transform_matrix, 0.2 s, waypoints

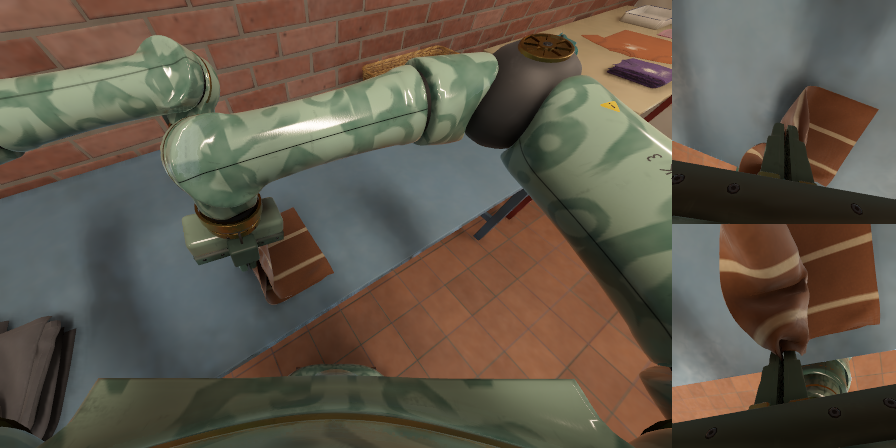R 319 148 154, -4 18 -98, 45 -88 -18, 3. L 452 230 154, -16 11 -98, 57 -80 -19, 3. Base. Head 0 56. Camera 163 0 498, 56 0 -83, 0 -100 0
right matrix: 0.892 0.449 -0.041 0.319 0.449 -0.875 0.179 0.148 0.044 -0.178 -0.983 0.154; gripper: 0.003
left matrix: 0.805 0.572 -0.160 0.452 0.590 -0.799 0.112 0.230 -0.064 -0.185 -0.981 0.154; gripper: 0.003
base: 0.000 0.000 0.000
head: 0.001 0.978

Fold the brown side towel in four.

right matrix: 0.828 0.558 -0.057 0.306 0.557 -0.805 0.207 0.168 0.069 -0.203 -0.977 0.164; gripper: 0.000
left matrix: 0.871 0.461 -0.171 0.439 0.484 -0.864 0.135 0.250 -0.085 -0.201 -0.976 0.165; gripper: 0.001
